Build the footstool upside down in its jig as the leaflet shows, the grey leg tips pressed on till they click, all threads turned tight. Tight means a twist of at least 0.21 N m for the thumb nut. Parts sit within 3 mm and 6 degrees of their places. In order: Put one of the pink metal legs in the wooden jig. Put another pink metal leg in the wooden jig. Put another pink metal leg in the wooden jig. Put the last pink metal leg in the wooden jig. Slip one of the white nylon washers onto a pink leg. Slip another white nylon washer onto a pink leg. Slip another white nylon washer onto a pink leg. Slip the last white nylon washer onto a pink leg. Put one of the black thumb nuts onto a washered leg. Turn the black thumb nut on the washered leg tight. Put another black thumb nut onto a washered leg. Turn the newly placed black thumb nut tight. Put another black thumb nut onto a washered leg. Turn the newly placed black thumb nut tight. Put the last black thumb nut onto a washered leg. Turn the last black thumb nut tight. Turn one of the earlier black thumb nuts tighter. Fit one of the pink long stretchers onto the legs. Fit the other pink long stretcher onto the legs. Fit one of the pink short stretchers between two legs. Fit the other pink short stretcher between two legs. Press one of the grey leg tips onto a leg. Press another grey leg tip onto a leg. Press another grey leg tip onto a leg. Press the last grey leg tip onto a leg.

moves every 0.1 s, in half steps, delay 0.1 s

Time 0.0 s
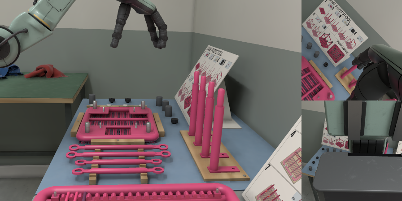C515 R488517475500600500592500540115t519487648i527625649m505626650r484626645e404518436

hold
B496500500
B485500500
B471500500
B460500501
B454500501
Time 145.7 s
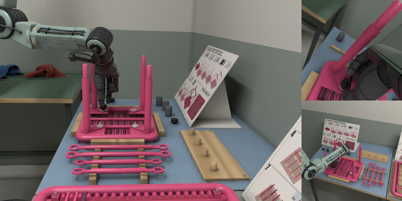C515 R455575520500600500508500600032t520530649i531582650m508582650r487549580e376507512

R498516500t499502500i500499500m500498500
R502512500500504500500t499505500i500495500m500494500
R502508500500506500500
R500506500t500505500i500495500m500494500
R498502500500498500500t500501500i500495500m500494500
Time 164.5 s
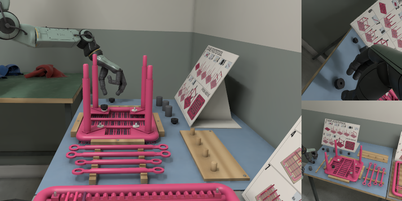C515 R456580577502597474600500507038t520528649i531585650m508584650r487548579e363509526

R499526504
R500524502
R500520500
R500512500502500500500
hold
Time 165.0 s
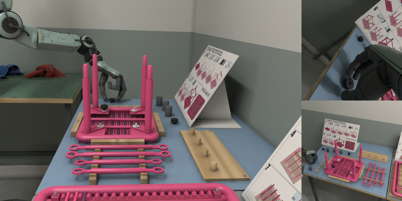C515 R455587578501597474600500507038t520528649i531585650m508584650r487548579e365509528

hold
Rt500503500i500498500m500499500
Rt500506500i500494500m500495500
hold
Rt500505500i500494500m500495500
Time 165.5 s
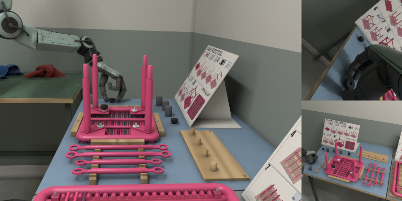C515 R456587578502597475600500507031t520531649i531582650m508582650r487548579e365509528

Rt500505500i500494500m500495500
Ri500494500m500495500
Rt500504500i500493500m500495500
Rt500499500i500493500m500501500
Ri500493500
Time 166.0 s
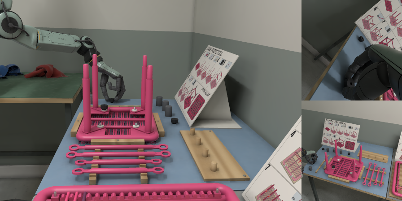C515 R456587578502597475600500507020t520535649i531574651m508576650r487548579e365509528

Rt500504499i500498499m500498499
Rt500510498i499498499m500495499r500500498
Rt501514497i499497498m500493498r500500496
Rt501513497i499495498
Rr500500496
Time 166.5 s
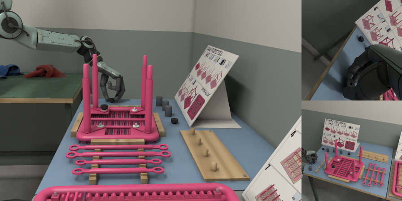C515 R455587578502597475600500507018t520536649i531572650m508576650r487548577e365509528

Rr500500497
R500502498r500500497
Rr500501497
R500498498
R500482496r500501497
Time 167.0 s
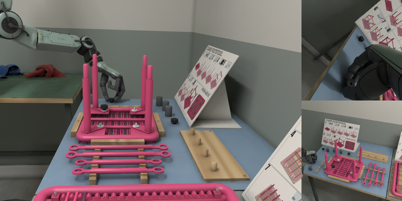C515 R455587578502597475600500507018t520536649i531572650m508576650r487549572e365509528

R503458492t501510497r500501497
R507432479t501508498i499497499m499496499
R510416465500498500500t501509498r500501498
R512410452t501510497i499496498m500495498r499502499
R515412442498496502500t501511497i500495498
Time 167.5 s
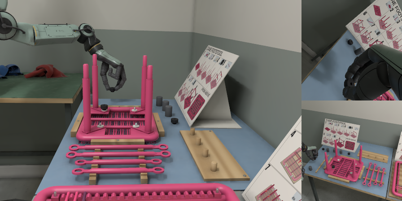C515 R457571572502597475600500508018t520537649i530573650m508576650r487550568e362509524

R516414438m500494497r500501499
R516416434498496500500
R515420428498496500500i499495499m499494498
R514426422
R512436416498498500500
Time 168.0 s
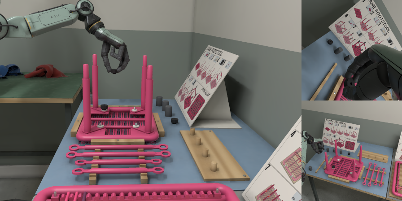C515 R462548554503597475599500512018t520537649i531572650m508576650r487552567e357510520

R511446408
R506464401
R501486397498502500500
R497508396498506500500
R493526396498508500500
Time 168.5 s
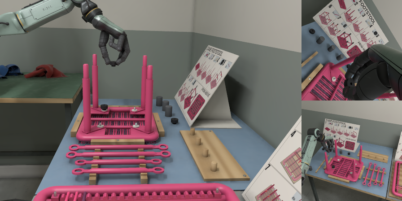C515 R463538527502597475599501512018t520537649i531572650m508576650r487552567e354510518

R492540400498508500500
R492548404498510500500
R492554406498510498500
R491558408498510498500
R491560410498510498500
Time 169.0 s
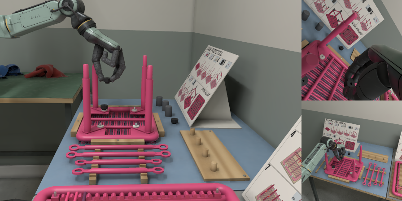C515 R461550500500597475600501504018t520537649i531572650m508576650r487552567e348509519

R493564414498512498500
R494566420498512500500
R494566432498510500500
R496556454498506498500
R497542476498504498500
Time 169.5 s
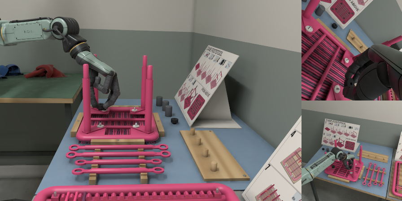C515 R460567479498597475600501494018t520537649i531572650m508576650r487552567e349509520

R499522490
hold
Rt500509498
Rt500508498i499496499m500495498
R500502500
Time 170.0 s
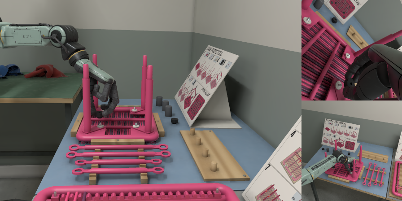C515 R459571477498597474600500493018t520536649i531572650m508575650r487552567e350509520

R502512502r500500501
R502524504
R502524502
R502518500
R502514500
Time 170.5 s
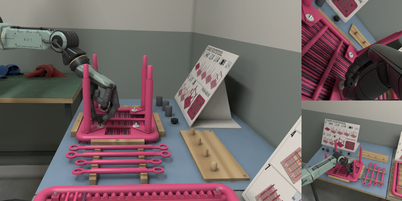C515 R460576477498597474600500493018t520536649i531572650m508575650r487552568e351509520

R500512502500502500500
R500512500500514500500t501510498
R502504500500526500500t501509498i500497499
R502502500500532500500
R502502498500532500500t501511497i499497499
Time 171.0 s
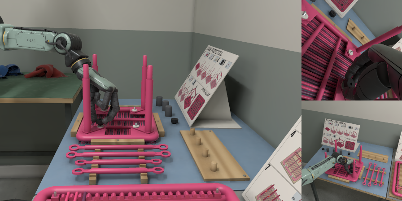C515 R460578477495597475598500480018t519536649i531571650m508575649r487552568e351509519

R502500498500532500500t501512497i499497499m500495498r500500499
R502500498500532500500i499496499
R504500498500532500500
R504500498500530500500
R502500498500518500500
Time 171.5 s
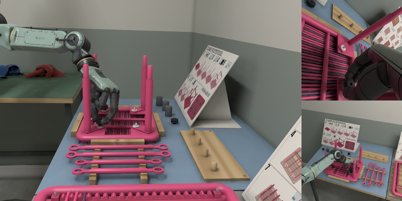C515 R460578477488597478587500451018t519536649i531571650m508575649r487552567e355510518

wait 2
Rt501509498i499497499m500496499
Rt500503500i500499500m500499500
Rt500499500i500501500m500501500
hold
R500502500i500501500m500501500
Rt500499500i500502500m500501500
Rt500497500i500504500m500503500
Rt500494500i500508500m500506500r500499504
